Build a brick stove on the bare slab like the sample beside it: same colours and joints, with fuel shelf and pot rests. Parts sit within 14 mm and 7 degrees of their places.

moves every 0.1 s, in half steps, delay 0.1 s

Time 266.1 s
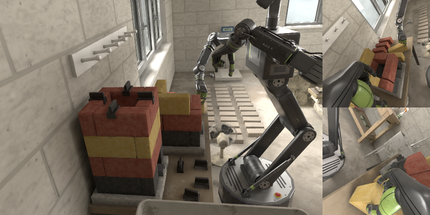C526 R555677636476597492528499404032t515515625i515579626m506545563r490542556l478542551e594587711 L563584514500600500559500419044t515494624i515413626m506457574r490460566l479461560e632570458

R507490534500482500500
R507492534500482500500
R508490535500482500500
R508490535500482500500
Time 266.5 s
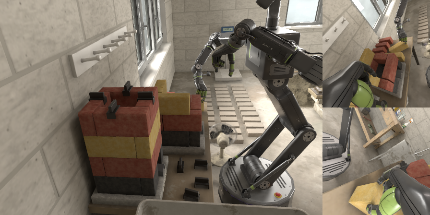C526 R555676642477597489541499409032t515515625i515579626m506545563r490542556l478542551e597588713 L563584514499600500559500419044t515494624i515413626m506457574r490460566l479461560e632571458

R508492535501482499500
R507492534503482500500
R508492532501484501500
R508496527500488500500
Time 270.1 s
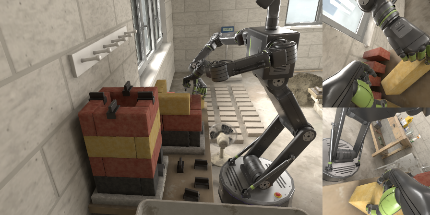C526 R557677654480597484559499419032t516515624i516578626m506545563r490543556l478542551e599588714 L534655628479597485557499418041t515492624i515415626m506457574r490460567l478461560e565595540

L493542516e525556526
L497522500e515530511
hold
hold
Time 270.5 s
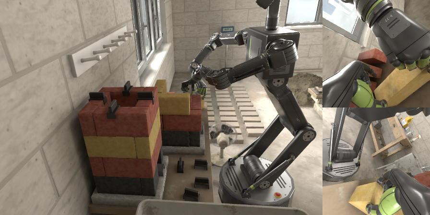C526 R557677654480597484559499419032t516515624i516578626m506545563r490543556l478542551e599588714 L532664635479597485557500418041t515492624i515415626m506457574r490460567l478461560e570607547

hold
L501498499
hold
L503504497500498500500
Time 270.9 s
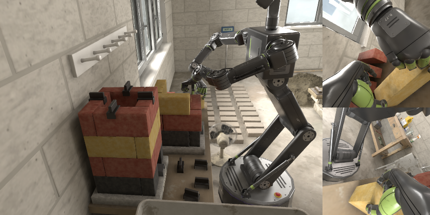C526 R557677654480597484559499419032t516515624i516578626m506545563r490543556l478542551e599588714 L532664635478596485557500418041t515492624i515415626m506457574r490460567l478461560e570607547

L503518494500494500500
Rt498531492 L503532491501492501500
L503542491
L501544493500498500500e520536508
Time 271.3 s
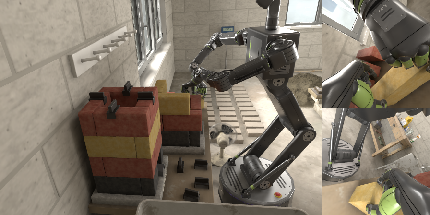C526 R557677654480597484559499419032t516515624i516578626m506545563r490543556l478542551e599588714 L532669634479596485560500420041t515492624i515415626m506457574r490460567l478461560e571609547

L501536496e522536509
L503522497
hold
hold
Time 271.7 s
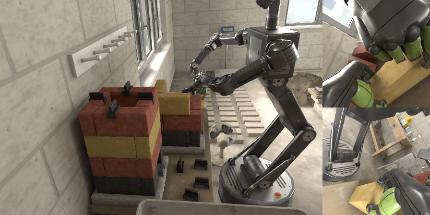C526 R557677654480597484559499419032t516515624i516578626m506545563r490543556l478542551e599588714 L532676634479597484560500420041t515492624i515415626m506457574r490460567l478461560e575616548

hold
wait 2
L500498494
L501498493
hold
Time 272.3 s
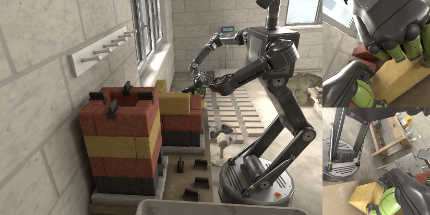C526 R557677654480597484559499419032t516515624i516578626m506545563r490543556l478542551e599588714 L532677633479597484560500420041t515492624i515415626m506457574r490460567l478461560e575616548

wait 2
Lt500495500i500504500
hold
Li500504500
Lt500496500i500499500
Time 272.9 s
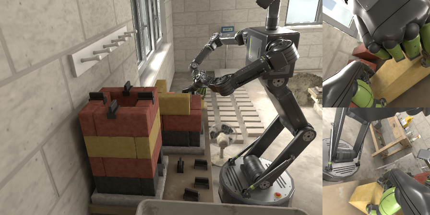C526 R557677654480597484559499419032t516515624i516578626m506545563r490543556l478542551e599588714 L532676633479597484560500420036t515488624i515416626m506457574r490460567l478461560e575616548

hold
Lt500497500
Lt500497500
Lt500497500
Lt500497500
Lt501497500i500504500r500500499
Lt501485498i501516499m500500497r500500497l500500498
Lt502475494i502527496l501500497
R498490496 L501494499t503471492i503530494m500500497r500500497
R498482496 L501486499t503470491i503531493m500500497r500500497l501499497
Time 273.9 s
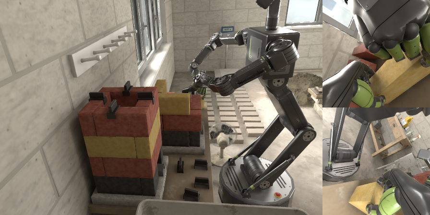C526 R557677654480597484559499419032t516515624i516578626m506545563r490543556l478542551e599588714 L532677633479597484560500420030t515482624i515417626m506457572r490460564l478461558e575616548

R498474496 L501478499m500500497r500500497
R500466497e500484503 L503466500m500500497r500500497l501500498
R503458497 L506452503m500500497r500500497l500500498
R504452498 L506442505
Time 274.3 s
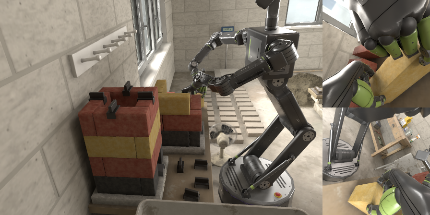C526 R556674654480597484559499419032t515515624i516578626m506545563r490543556l478542551e600586715 L532675632480597484561499421029t516481624i515418626m506456569r490460561l479460555e574615547

R504460498 L507444504t501470491m500500497r500499497l500500498
R503476497 L506460503
L504478504m500500497l500499498
hold
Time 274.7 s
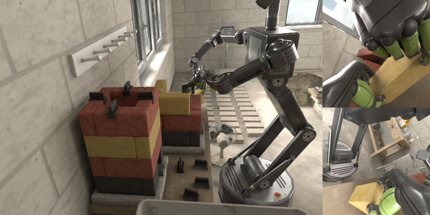C526 R557667654480597484558499419032t515515624i516578626m506545563r490543556l478542551e602584716 L532667632479596484561500420029t515481624i515418626m506456565r490460558l479460553e572612546

Lm500499498r499499499
R503486497 L504476504
R504470496 L506460503
R502452489501502501500 L503442497503504500500r500498499l500499499
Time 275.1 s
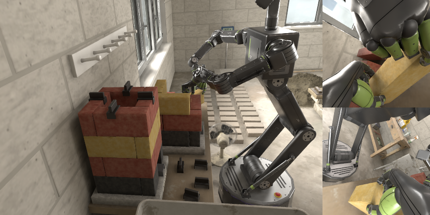C526 R556666654480597484558499419032t515515624i516578626m506545563r490543556l478542551e602583716 L532667633480597484561499421030t515481624i515418626m506456563r490459557l478459552e572612546

R502436474501508501500 L497426486504510498500
R500424456501516501500 L491416475504516498500e478456465
R499420439500524500500 L485412464504522496500e479452455
R499424428500528500500 L480418457505528491500e481452450
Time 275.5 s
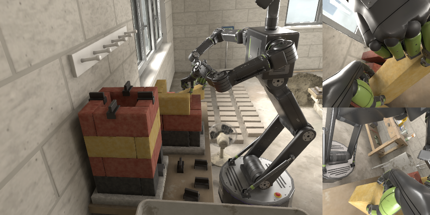C526 R556655649479597486553499415032t515515624i516578626m506545563r490543556l478542551e604580718 L531655630480597487555500417030t515481624i515418626m506455563r490457556l478458551e569606540

R499428422500528500500e476476488 L481422453505530491500e485456451
R498432419500528500500e467474483 L481426450505528491500e491462454
R497436418499528501500e458472477 L480430448505528491500e494466459
R494438415499528501500e451470468 L480432446503528491500e496468466
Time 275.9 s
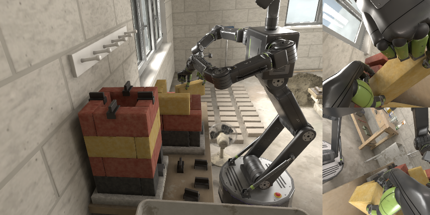C526 R555640633477597491534500406032t515515624i515578625m506545563r490543556l478542551e600574716 L526640620484599494536500407030t515481624i515418626m506455563r490457556l478458551e566598528

R494440415500528500500e443466461 L482434445503526491500e495472476
R494440412500528500500e440460453 L481436444503526491500e496474480
R493442414500528500500e440454444 L481438444501528490500e497474489
R493444414499528499500e441452437 L482438445501528490500e493474499
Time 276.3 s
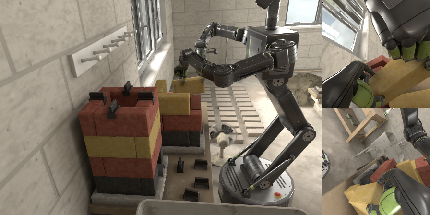C526 R552630617475597496515500401032t515515624i515578625m506545563r490543556l478542551e588566707 L522629610489599498518500402030t515482624i515418626m506455563r490457556l478458551e566592521

R491444413499528499500e445454430 L482440445501526490500e494470503
R488444413499526501500e446456423 L482440443500524492500e492468503
R488444413499522501500e453458418 L484440438498522493500e493464507
R487450414500516500500e459464418 L482446434498516493500e496466502
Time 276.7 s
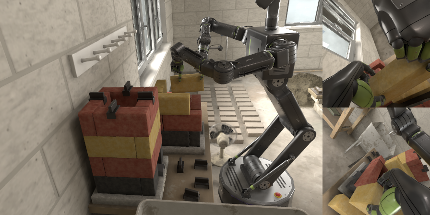C526 R548617597474597502492500400032t514515624i515578625m506545563r490543556l478542551e576556692 L517616597497600501494501400030t515482624i516418626m506455563r490457556l478458551e565586520

R487456417500508500500e466472419 L482454428498508496500e500470492
R489472427e472486430 L483470430e504480484
R494496445499500499500e477502446 L487494444e505492486
R499518466499500499500e482514464 L494516465e503508491
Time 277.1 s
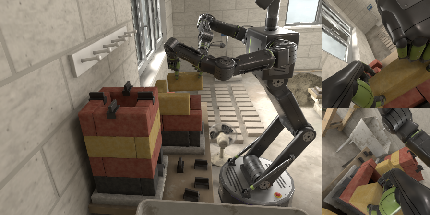C526 R544609580474596504484500401032t514515624i514578625m506545563r490543556l478542551e569549675 L513608582499600501486501401030t515482624i516418626m506455563r490457556l478458551e565581517

R502528486t502531492e485520481 L498526485e500516497
R506524497e491518492 L501520499e500510506
Re496510499 Le497502509
L503496503
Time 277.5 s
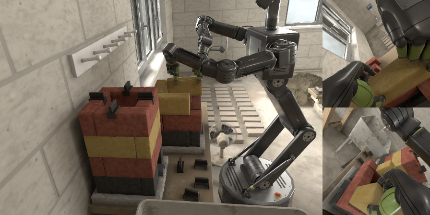C526 R543614574474597504483500401032t513515624i514578625m506545563r490543556l478542551e566552670 L512614577500600501486501401030t516482624i516418626m506455563r490457556l478458551e566584514

R507494501
hold
R506496503
R504500504500498500500 L500494503
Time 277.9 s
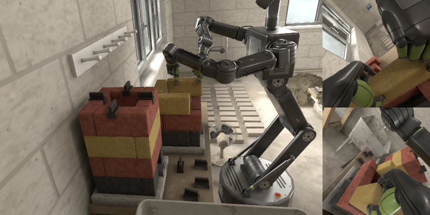C526 R543615575474597504483499401032t514515624i514578625m506545563r490543556l478542551e566552670 L512615577499600501486501401030t516482624i516418626m506455563r490457556l478458551e566585514

R504502504499498501500 L499496504499498501500t500469491
R504502504499498501500 L499498504
R504502504500498503500 L500496503499496501500
R504502504 L499496501499496501500
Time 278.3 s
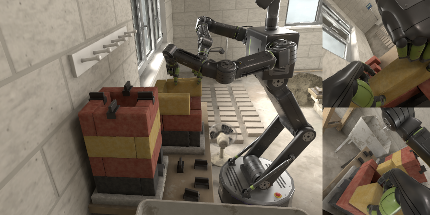C526 R542616575473596503484499401032t514515624i514578625m506545563r490543556l478542551e566553671 L512615578499600501486500401030t516482624i516418626m506455563r490457556l478458551e566585514

R504504504499498501500 L500498500
R504506504 L501502501499498501500
R506506503 L501502501
R506506503 L501504501
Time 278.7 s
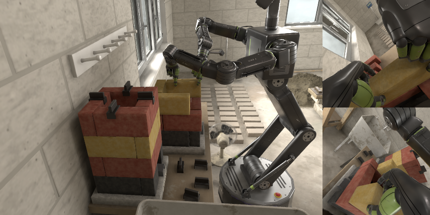C526 R542618576472596503484498401032t514515624i515578625m506545563r490543556l478542551e566554672 L511617578498600500487500401030t516482624i516418626m506455563r490457556l478458551e566585514

R504508501 L501508501
R504490501 L503488500
L501488501
hold
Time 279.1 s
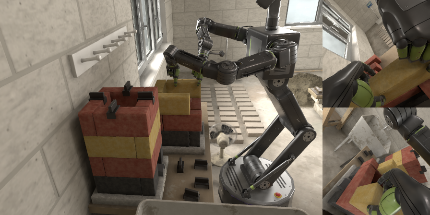C526 R542619576472596503484498401032t514514624i515578625m506545563r490543556l478542551e566555671 L511617578497600500487500401030t515482624i516418625m506455563r490457556l478458551e566586514

hold
R509494503
hold
R506490500500500500500 L506488500500500500500
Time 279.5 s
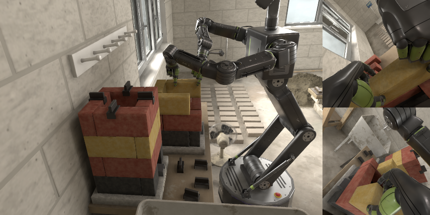C526 R541618576472596503484498401032t514514624i515578625m506545563r490543556l478542551e566555672 L511617578497600500487500401030t515482624i516419625m506455563r490457556l478458551e566586514

hold
hold
hold
Rt502529493i504470492 Lt500471492i502528494
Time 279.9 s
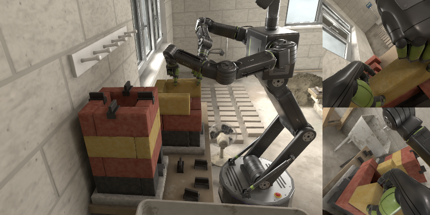C526 R541618575472596503484498401032t514514624i515578625m506545563r490543556l478542551e566554671 L511616578497600500486500401030t515482624i516419625m506455563r490457556l478458551e566586514

R503502503t501515498i502485498 L503500503t500486498i501514499
Rt500499500i500501500 Lt500501500i500499500
Rt500498500i500502500 Lt500502500i500497500
Rt499496500i499504500 Lt500503500i500495500
R502500504t500491500i500510500m500499503r500498502l500499502 Lt500512499i500491500m500501503r500502502l500501502
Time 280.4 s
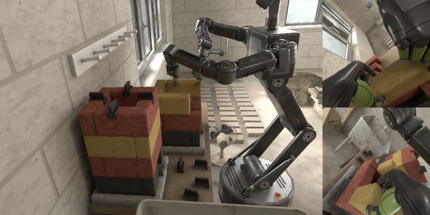C526 R542618575471596503485498401035t515512624i515580626m506545563r490543556l478542551e565555671 L511616578497600501487500401034t515485625i516417626m506455563r490457556l478458551e566585514

Rt500493500m500499507r500497504l500499503 Lt500512499i500494500m500501507r500501504l500501503
Rt500496500i500504500m500498507r500498507l501498506 Lt500507500i499500500m500501509r500503504l501502506
Rt500501500i500499500m500500506l501499503 Lt500501500r500501506l501501504
Rm500500505r500500504 L504488498t500498501m500500504r500501503
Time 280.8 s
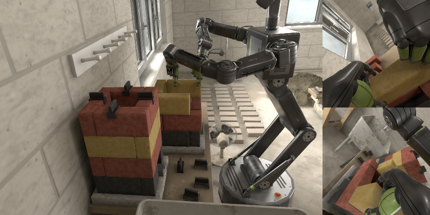C526 R542618575472596503485498401046t515505625i515589626m506543569r490540560l478541554e565555671 L511616578497600500487500401047t515496624i516410626m506457569r490459559l478460554e566586515

Rl500500502 L501468499500498500500t500498500m500500503r500500502l500500502
Rr500500502 L504452484r500500502
Rr500500502 L510448466499498499500l500500502
R504486501l500500502 L515448440500490500500r500500502
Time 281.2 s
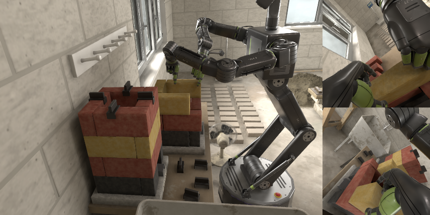C526 R542618576472596503484498401044t515506625i515587626m506543574r490540564l478540557e565555672 L511611577497600500488500401044t515494624i515413626m506457574r490460563l478460557e566583514

R504466501500498500500 L520452420500482500500r500500502
R505452518 L529458407499476499500e537492419
R504448542501500499500l500499501 L541462409500472497500l501501501e545490413
R504456569501500496500l501499501 L551464416501470499500
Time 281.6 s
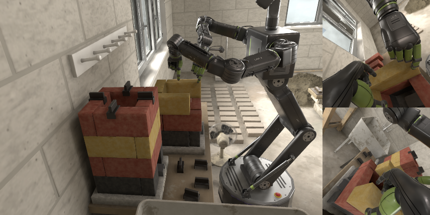C526 R542614576472596502485498401044t515506625i515587626m506543574r490540566l478540559e567552674 L514602563498600500497500400044t515493624i515413626m506457574r490460565l478460559e571580500

R505468589500498492500 L558468423500470500500
R503498588500498489500e537520572 L565470430500470497500
R501540572498500487500e526534554 L571474432500468497500
R500576550498500487500e511548535 L574474432500468497500
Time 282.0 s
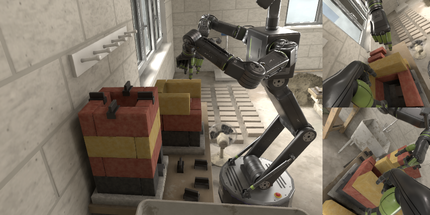C526 R543607594477597502486499401044t515506625i515587626m506543574r490540566l479539560e575553689 L528594543498600499523500403044t515493624i515413626m506457574r490460566l479461559e585580481

R500596530499498486500e499552518 L575474434501470499500
R498604517499498486500 L577476435501470499500
R499606507499500486500 L580478438500470497500
R500608503499500486500 L580478440500474497500
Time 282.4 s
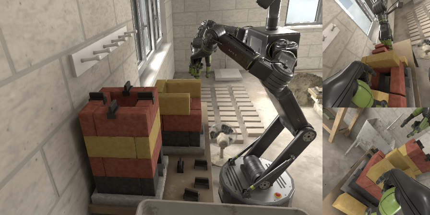C526 R543627602488599501487499401044t515506625i515587626m506543574r490540566l479539560e576564695 L544589528499600500546500411044t515493624i515413626m506457574r490460566l479461559e605578466

R500608503498498487500e482558484 L577478443501478499500
R499604501498500490500 L563480455500486500500
R499600501500500492500 L546486469499494499500
R500586503 L526492483
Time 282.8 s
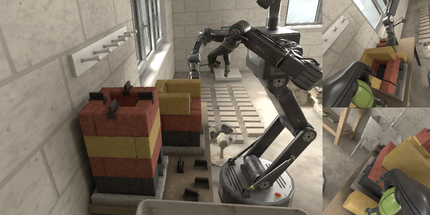C526 R543651602498600500487500401044t515506625i515587626m506543574r490540566l479539560e573577691 L560585516499600500560500420044t515493624i515413626m506457574r490460566l479461559e626575459

R500564503499500499500 L511496494
R500534503
R501512501
hold
